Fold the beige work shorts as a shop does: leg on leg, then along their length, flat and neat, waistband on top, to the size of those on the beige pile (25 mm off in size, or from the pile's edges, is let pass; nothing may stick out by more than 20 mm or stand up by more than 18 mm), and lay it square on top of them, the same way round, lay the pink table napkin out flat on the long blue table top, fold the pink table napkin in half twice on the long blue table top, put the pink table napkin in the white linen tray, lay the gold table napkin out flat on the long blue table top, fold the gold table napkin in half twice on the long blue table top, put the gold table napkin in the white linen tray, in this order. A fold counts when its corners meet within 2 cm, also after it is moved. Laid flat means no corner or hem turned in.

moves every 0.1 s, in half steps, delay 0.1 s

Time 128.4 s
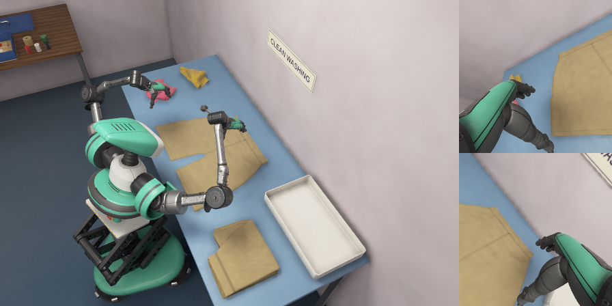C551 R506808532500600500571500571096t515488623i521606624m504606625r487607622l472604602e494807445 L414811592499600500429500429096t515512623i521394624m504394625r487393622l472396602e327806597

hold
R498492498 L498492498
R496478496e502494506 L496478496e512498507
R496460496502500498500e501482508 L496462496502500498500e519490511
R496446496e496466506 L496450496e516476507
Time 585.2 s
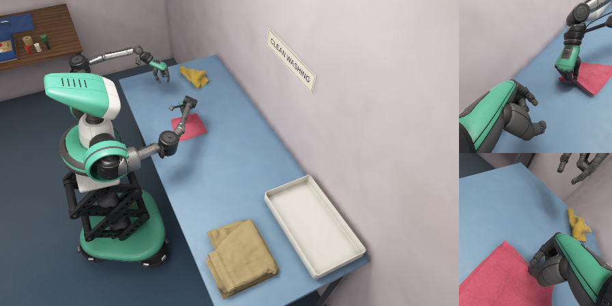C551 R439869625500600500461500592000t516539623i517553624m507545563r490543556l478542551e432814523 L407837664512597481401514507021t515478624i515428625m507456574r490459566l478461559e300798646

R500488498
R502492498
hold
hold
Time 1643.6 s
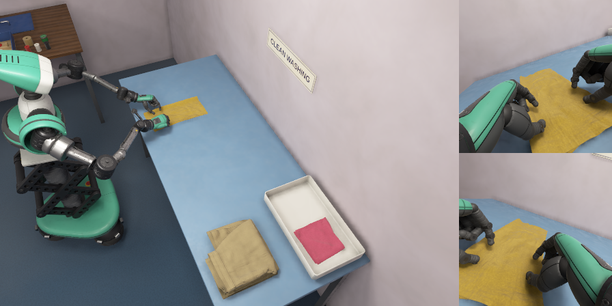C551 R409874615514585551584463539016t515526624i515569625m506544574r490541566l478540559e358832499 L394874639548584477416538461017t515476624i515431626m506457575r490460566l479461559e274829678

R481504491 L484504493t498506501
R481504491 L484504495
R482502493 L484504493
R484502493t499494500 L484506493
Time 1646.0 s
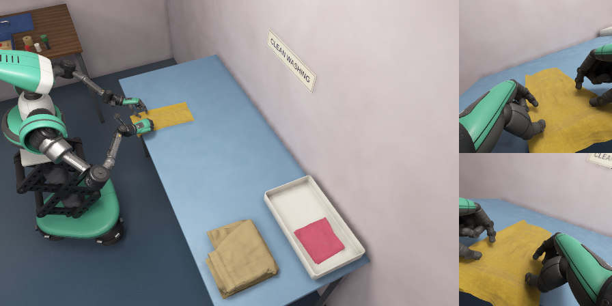C551 R387874605514585551584463539018t515524625i515569625m506544574r490541566l478540559e351835486 L374874632549584478416538461017t515476624i515431626m506457575r490460566l479461559e260830682

hold
R500502500
hold
hold
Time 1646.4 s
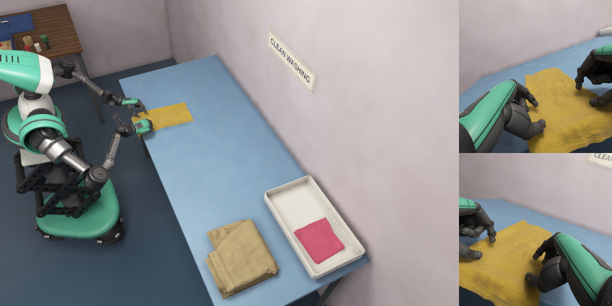C551 R386874605514585551584463539018t515524624i515569625m506544574r490541566l478540559e351835486 L373874631549584478416538461016t515475624i515431626m506457575r490460566l479461559e260830682

hold
hold
R502500502 L500504500t498506501
R504500502 L502504502
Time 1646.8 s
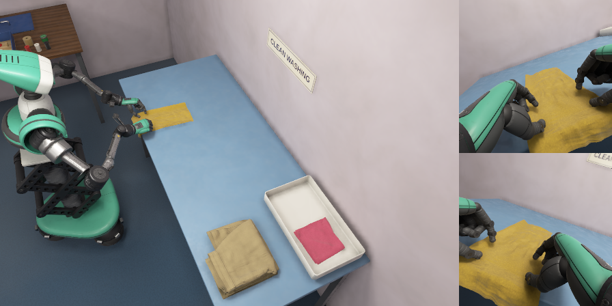C551 R386874605514585551584463539017t515525624i515569625m506544574r490541566l478540559e351835486 L373874631549584478416538461016t515475624i515431626m506457575r490460566l479461559e260830682

R506502504
R508502503 L504504504t498506501
R508502503
R508502503 L506504504t498505501
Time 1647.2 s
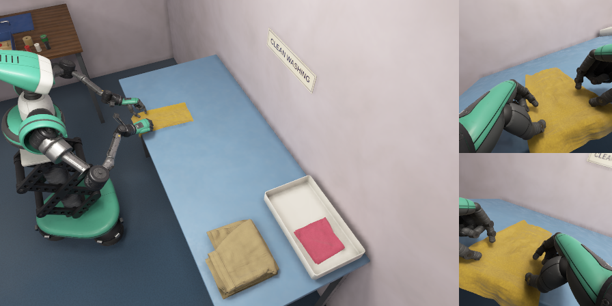C551 R386874605514585551584463539018t515524624i515569625m506544574r490541566l478540559e351835486 L373874632549585477416538461017t515476624i515431626m506457575r490460566l479461559e260830682

R508502503t499499500
Lt498503501
Lt498501500
Rt499500500
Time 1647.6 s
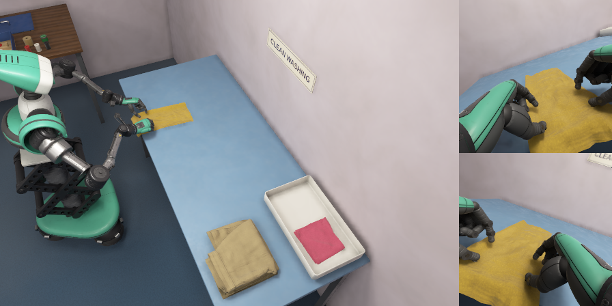C551 R388874606514585551584463539018t515524624i515569625m506544574r490541566l478540559e351835487 L374873632548585477416538461019t515478625i515431626m506457575r490460566l479461559e260830682

Lt498500500
Lt498500500
hold
R500498502
R500492502500500498500 L502500500t498500499
R500484500502500496500i500501500 L502492500502498498500t498501499i500499500
R496476498503500492500 L500482498503498492500
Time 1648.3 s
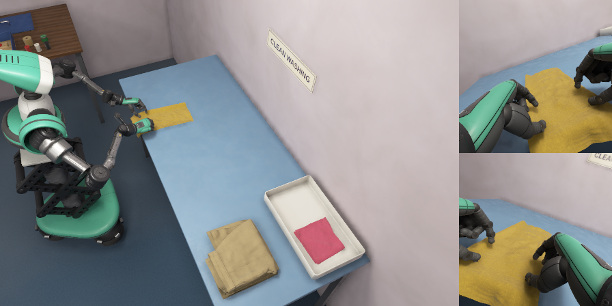C551 R388873606514585551584462539018t514524624i515569625m506544574r490541566l478540559e351835487 L374873632548585478416538461018t514477625i515431626m506457575r490460566l479461559e261830682

R488474493505500488500t501498500i500503500 L490476495505500488500t500502500i499497500
R473478484507500486500 L473480492507500488500t501501500
R462486476507500486500t501497500i500503500 L459488489507500486500t502502500i500497500
R456492473507500486500t500498500 L453492485507500486500t501501500
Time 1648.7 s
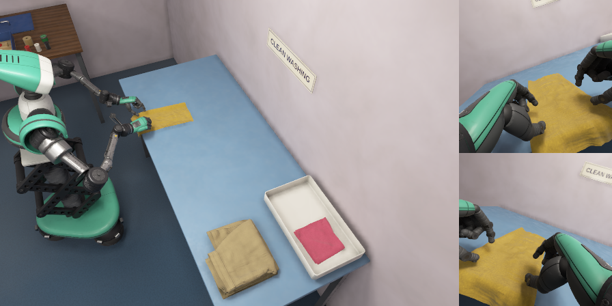C551 R385869604521582554581455538021t515522624i515572625m506544574r490541566l478540559e349835484 L372870631554582481419545462020t514478624i515429626m506457575r490460566l479461559e258831682

R456494473507500488500t500497500i500502500 L453494485505500488500t501502500i500497500
R456496475505500488500e480500471 L455494485505500488500t500502500
R456500477507500488500t500497500i500503500 L455498483507500486500t500503500i499497500
R456504477509500481500 L455504483509500481500i500498500e468504498
